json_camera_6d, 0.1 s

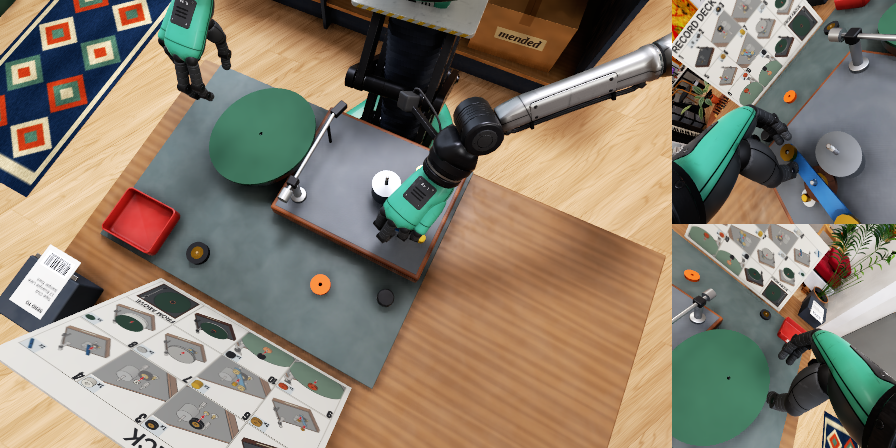R -206 -249 658, 6 30 95, -47 85 -24, 50, tips 15 14 124, 24 79 125, 6 79 125, -10 40 66, -22 39 60. L 108 -8 673, 5 31 95, 73 -67 17, 33, tips 15 -23 124, 23 -70 126, 7 -71 125, -10 -40 66, -21 -39 60. Base. Camera 1588, -6 -30 -95
{"right": {"position": [-0.206, -0.249, 0.658], "rotation": [0.881, 0.433, -0.192, -0.470, 0.849, -0.241], "gripper": 0.050, "thumb": [0.015, 0.014, 0.124], "index": [0.024, 0.079, 0.125], "middle": [0.006, 0.079, 0.125], "ring": [-0.010, 0.040, 0.066], "little": [-0.022, 0.039, 0.060]}, "left": {"position": [0.108, -0.008, 0.673], "rotation": [-0.686, -0.679, 0.260, 0.725, -0.666, 0.175], "gripper": 0.033, "thumb": [0.015, -0.023, 0.124], "index": [0.023, -0.070, 0.126], "middle": [0.007, -0.071, 0.125], "ring": [-0.010, -0.040, 0.066], "little": [-0.021, -0.039, 0.060]}, "base": [0.000, 0.000, 0.000]}

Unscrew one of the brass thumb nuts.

{"right": {"position": [-0.206, -0.249, 0.658], "rotation": [0.881, 0.433, -0.191, -0.470, 0.849, -0.241], "gripper": 0.050, "thumb": [0.015, 0.014, 0.124], "index": [0.024, 0.080, 0.125], "middle": [0.006, 0.079, 0.125], "ring": [-0.010, 0.040, 0.066], "little": [-0.021, 0.039, 0.060]}, "left": {"position": [0.108, -0.007, 0.673], "rotation": [-0.703, -0.668, 0.245, 0.710, -0.681, 0.180], "gripper": 0.022, "thumb": [0.015, -0.028, 0.124], "index": [0.023, -0.065, 0.126], "middle": [0.006, -0.066, 0.125], "ring": [-0.010, -0.040, 0.066], "little": [-0.022, -0.039, 0.060]}, "base": [0.000, 0.000, 0.000]}
